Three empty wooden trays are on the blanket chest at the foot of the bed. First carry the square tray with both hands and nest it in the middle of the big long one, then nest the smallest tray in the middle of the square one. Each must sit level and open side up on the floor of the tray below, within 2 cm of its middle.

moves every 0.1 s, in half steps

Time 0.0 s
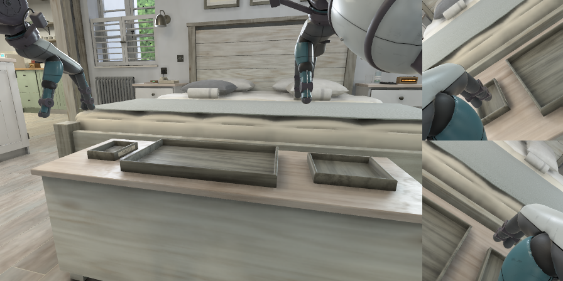C514 R556507401500600499526501596119t521486652i530630654m506630655e568505277 L408514413500600500472500404119t521514652i530370654m506370654e348523309

hold
Li499500500m500502500
Li497500500m500524498
Li494500500m500554482
Li493500499m502566454
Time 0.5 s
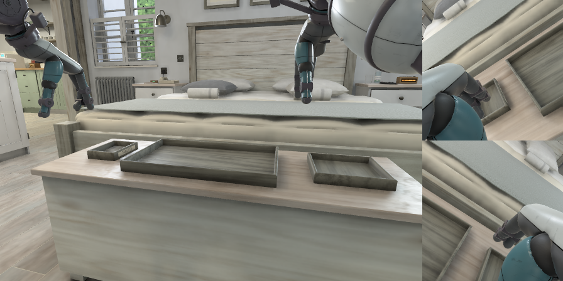C514 R556507401500600499526501596119t521486652i530630654m506630655e568505277 L408514413501600500472500404102t521514652i525371653m506412644e348523309

Lm503548449
Lm502520464
Lm501505485
Lm500502492
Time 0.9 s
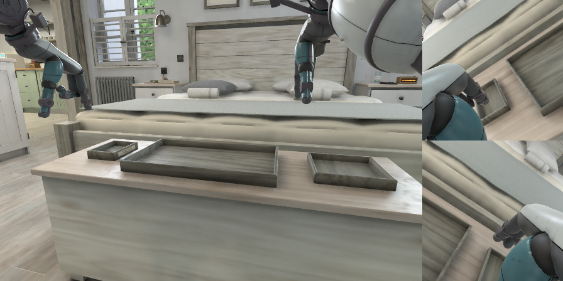C514 R556507401500600499526501596119t521486652i530630654m506630655e568505277 L408514413501600500472500404083t521514652i522374654m508445598e348524309

Li499501500m500501494
R505500502t500503501i500497501m500496500 L510500499t500497501i499504501m500500496
R511500507t500507501i500493501m500493500 L527500497t500493501i500507500
R522500514t500510501i500490501m500490500 L554500496t500490501i500507499
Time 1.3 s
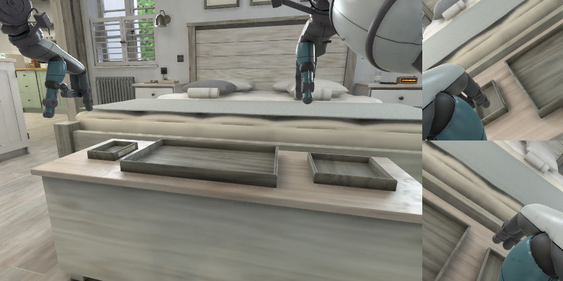C514 R558507402500600499526501596112t521492653i530624655m506625654e569505277 L411514412501600500472500404074t522509653i521382656m508446593e350524310

R532502518t500511500i500490500m500489500 L577502496499500498500t500489501i500508499
R542504523t500510500i500490500m500489500 L597502493499500496500t500490500i500508499
R546506528t500510500i500490500m500489500 L609504491497500492500t500490500i500509500
R548508528t500510500i500490500m500489500 L616502491499500490500t500489500i500510500
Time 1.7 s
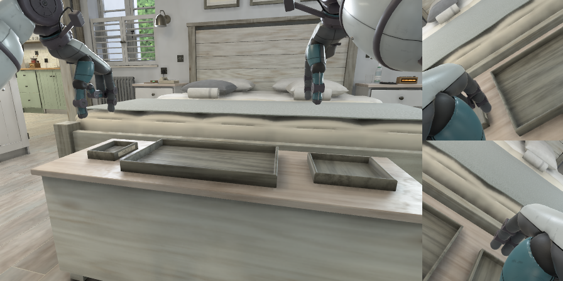C514 R566508407500600499526501596086t522505653i530610655m506611654e570503280 L431515411504600499472500404055t522495653i521393654m508446593e361526314

R548510528t500511500i500490500m500489500 L616504491499500490500t500489500i500510500
R548510528t500512500i500490500m500489500 L616504491498500488500t500489500i500511500
R546512528t500511500i500489500m500489500 L616506491496500489500t500490500i501511500e574508510
R546516528t500510500i500489500m500489500 L616508493498500488500t500490500i501511500e545496525
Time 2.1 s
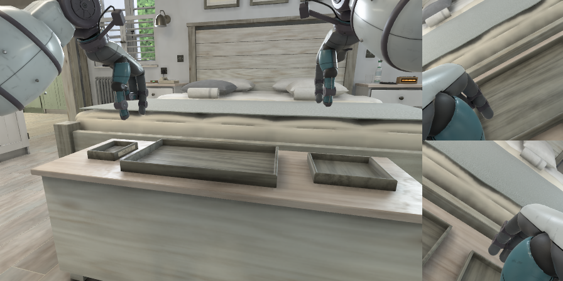C514 R575510412500600498526502596058t521518653i530597655m506597655e571500283 L455516409511599496473500404036t522482653i522407655m508446593e377528316

R546518528t500509500i500489500m500489500 L616510493498500488500t500491500i501511500e518486538
R545518526t500509500i500489500m500490500 L612512492498500488500t500490500i500504500e520486538
R545520526t500509500i500494500m500495500 L614512492497500486500t500490500i500504500e523486536
R545522526t500508500i500495500m500495500 L616512491497500486500t500498499i500504499m500500499e526484537
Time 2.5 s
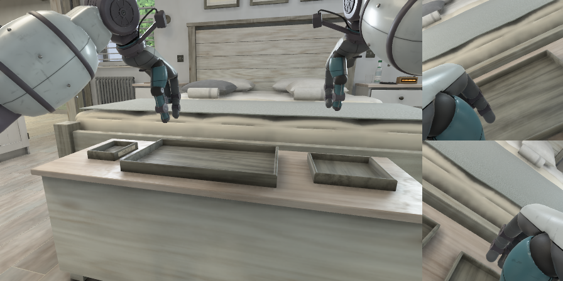C514 R585514418500600499526501596036t521529653i530586655m506586655e572498286 L478518407519598495473500404020t521471654i523414655m508446593e383526324

R543524525t500506499i500493499m500496499 L614512492497500486500t501489497i502516497m500500497e522480545
R543526525502500499500t500499500i500498500m500499500 L614516492497500486500t500499500i500501500m501500500e521476548
R543526525t500501500m500499500 L614516492497500486500t500498500i500499500m500500501e514468559
R543528525i500502500 L614518492497500486500t500489498i501507498m500500498e522466556
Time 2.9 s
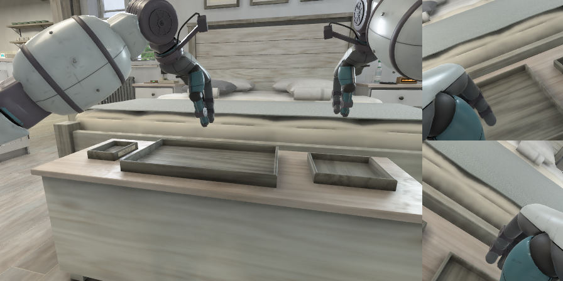C514 R593519423500600499526501597031t521532653i530583655m506584654e572496290 L502521406526596492473500404014t522467653i523419654m509446592e387521334

R542530523t500501500 L612520492497500486500t500501501i500497501m499500501e524464557
R540532522 L614522492497500486500t500499500i500499501m500500501e532464554
R540534522 L612524492497500486500t500506502i499492502e548474534
R537536521 L611526490497500486500e568492506
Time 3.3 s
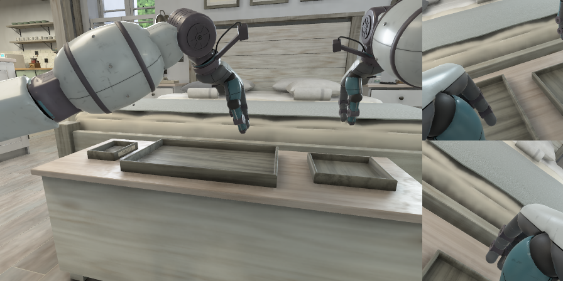C514 R601526428500600499526501597030t521533653i530583655m506583654e572494294 L525525404533594490473500404013t522466653i523418655m509446593e395514345

R537536521 L613530490497500486500e580502487
R533540520 L612532492497500486500t500501500e583502483
R533542520 L610534493498500488500e582500480
R532542518 L608538494498498488500e579498478
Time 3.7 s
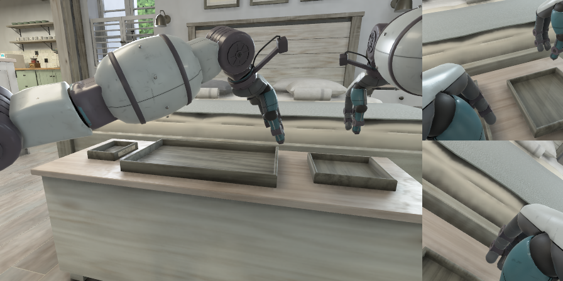C514 R608534432499600499526501597030t521533653i530583655m506583654e570492299 L547531402540591488473499404016t522467653i523417655m509446593e411513342

R529546515 L609542491497498486500e569484497
R524546515 L605548491498498488500e554466526
R522548515 L599552493499500490500e546450547
R519544512 L585556495499500492500e542446547
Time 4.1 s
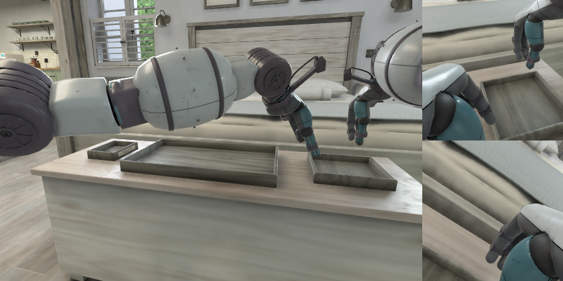C514 R614545435499600499526501597030t521533653i530583655m506583654e568490305 L571542400547587486473499404016t522468653i523417655m509446593e427504348

R515538507 L569554497e539448539
R510528505 L546544499e533460527
R505522502502500499500 L529532498e524476515
R501512504 L515520501e513488506
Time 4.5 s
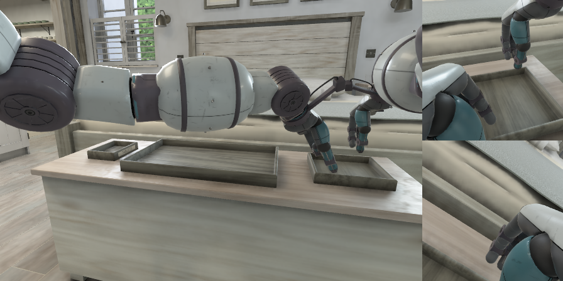C514 R615549436500600500526500597030t521533653i530583655m506583654e567489306 L578549400547587486473500404016t522468653i523417655m509446593e432499352

L504510501e503496503
R500500500 Le498498501
hold
hold
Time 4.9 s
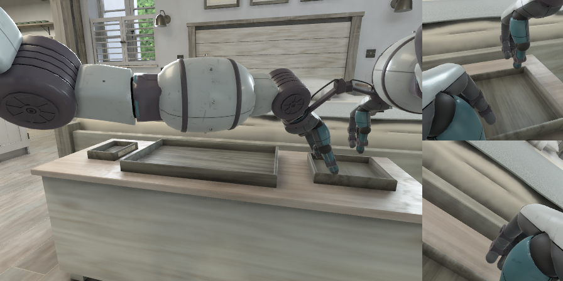C514 R615549436500600500526500597030t521533653i530583655m506583654e567489306 L578549399548587486473500404016t522468653i523417655m509446593e432498352

R500502500 L501502502
R500506500 L503506501e502494506
R498510501 L505508502e501490510
R498512501 L505510502e502486512
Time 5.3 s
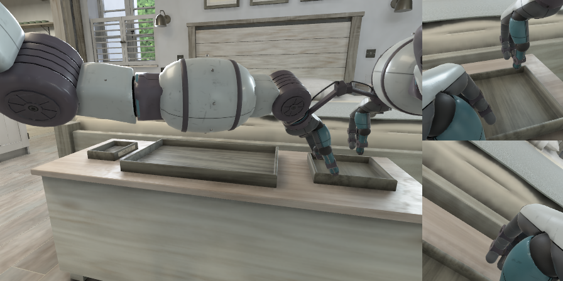C514 R615550436500600500526500597030t521533653i530583655m506583654e567490306 L579551400548587487473500404016t522468653i523417655m509446593e433497353

R498512501 L505510502e504486511
R500510500 L504510501e504484511
R497510499 L504510501e506486511
R497512499 L505510502e506486511
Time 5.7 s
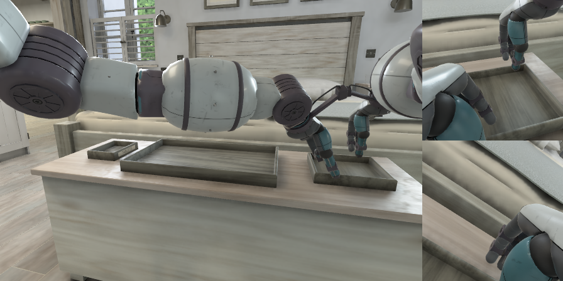C514 R615552436500600500526500597030t521533653i530583655m506583654e566490307 L580553400548587487474500404016t522468653i523417655m509446593e434494355

R498512501 L505512502e505486509
R500512500 L503512501e503486509
R500510500 L500510500e501486510
R500512500 L500510500e500488511
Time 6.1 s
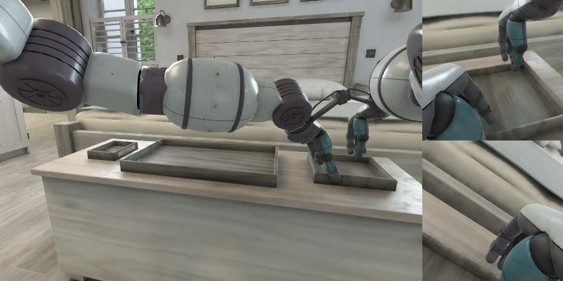C514 R615555436500600500526500597030t521533653i530583655m506583654e566490307 L580555400548587487474500404016t522468653i523417655m509446593e435491357

R500512500 L500512500e501488510
R500512500 L500512500e501488510
R500512500 L500510500e501486510
R500512500 L500510500e503486508
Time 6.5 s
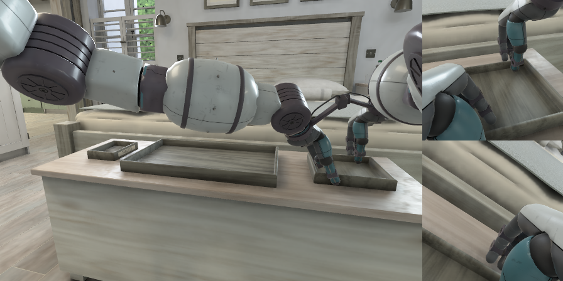C514 R615557436500600500526500597030t521533653i530583655m506583654e565491307 L580557400548587487474500404016t522468653i523417655m509446593e435489359

R500512500 L500512500e503488508
R500512500 L500512500e503494503
R500498500 L500500500500500500500e499506496
Li499499500
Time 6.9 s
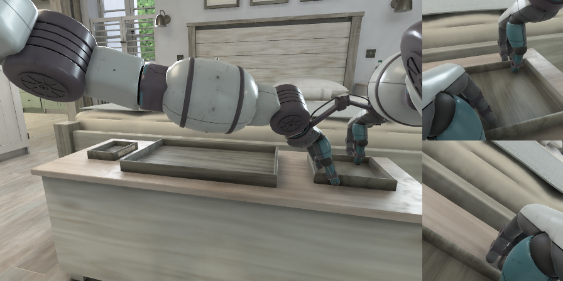C514 R615558436500600500526500597030t521532653i530583655m506583654e565491308 L580558400548587487473500404016t522468653i523417655m509446593e435488360

hold
hold
hold
hold
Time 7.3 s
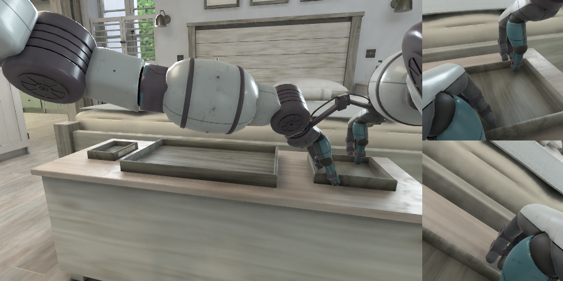C514 R615558436500600500526500597030t521532653i530583655m506583654e565491307 L580558400548587487473500404016t522467653i523417654m509446593e435489360

R500502500
R500506500
R500510500 Li500499501
R500512500
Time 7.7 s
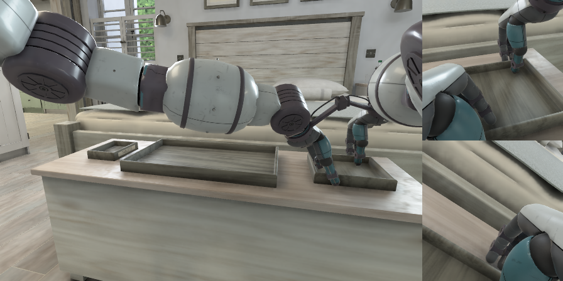C514 R615559436500600500526500597031t521532653i530583655m506583654e565491308 L580558400548587487473500404016t522467653i523416655m509446593e435489360

R500500500
hold
Li500501500
Li500500499
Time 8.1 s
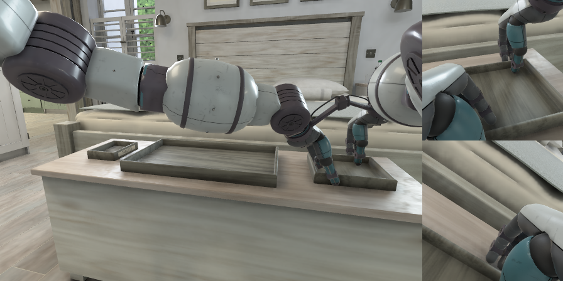C514 R615559436500600500526500597030t521532653i530583655m506583654e565491308 L580558401548587487474500404016t522467653i523416655m509446593e435489360

hold
hold
Lt500499500
Rt500504500i500496500m500496500 Lt500496500i500503500
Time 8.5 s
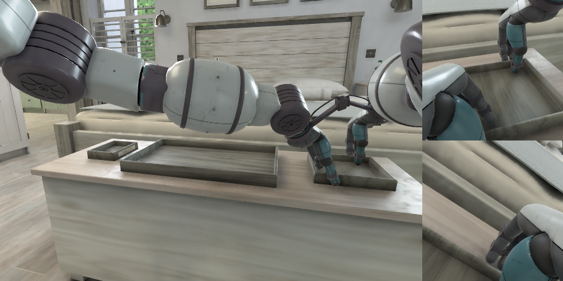C514 R615559436500600500526500597030t521533653i530583655m506583654e565491308 L580558400548587487473500404015t522467653i523416654m509446593e435489360

Ri500495500m500495500 Lt500495500
Rt500504500i500495500m500495500 Lt500495500i500503500
Rt500504500i500495500m500495500 Lt499496500i500504500
Rt500504500i500495500m500495500 Lt499496500
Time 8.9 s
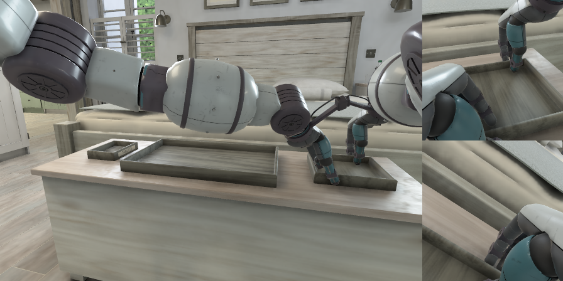C514 R615559436500600500526500597018t522538653i530576655m506576654e565491308 L580558400548587487473500404008t521461653i523420655m509446593e435489360

Rt500504500i500495500m500495500 Lt500496500i501504500
Rt500504500i500495500m500495500 Lt500496500i500504500
Rt500504500i500500499m500501500 Lt500496500i500504500
Rt500504500i500501499m500501499 Lt500496500i500504500
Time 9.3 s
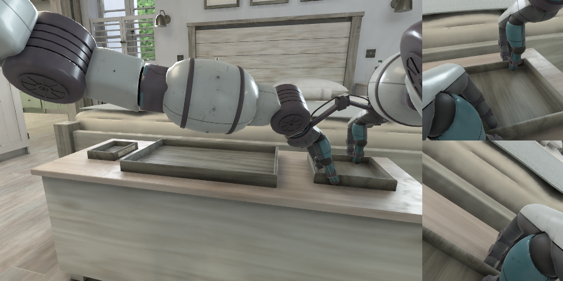C514 R615559436500600500526500597011t522542653i530574655m506574655e565490308 L580558400548587487473500404001t521457654i524425655m509446593e435489360

Rt500504500 Lt500501500i500504500
Rt500504500i500501500 Li500504500
Rt500504500 Lt500501499i500504500
Rt499504500i500501500 Li500504500
